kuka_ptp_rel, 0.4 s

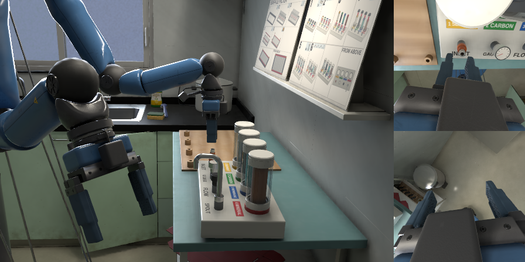R joints 42 -5 126 -1 -93 1, 377 -486 200, 34 -32 -88, -68 -73 0, 94. L joints -14 25 83 1 -105 3, 573 89 150, 4 -3 -100, -19 -98 2, 25. Torso joints 824. Base. Camera 455 -972 486, 6 96 -28, 100 -6 2

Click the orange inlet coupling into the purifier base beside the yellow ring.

R: PTP_REL {A1 0.01, A2 0.17, A3 -0.32, A4 0.01, A5 0.08, A6 -0.01}
L: PTP_REL {A1 6.32, A2 -13.60, A3 21.01, A4 -1.05, A5 2.35, A6 -0.69}
L: GRIP(65.3)
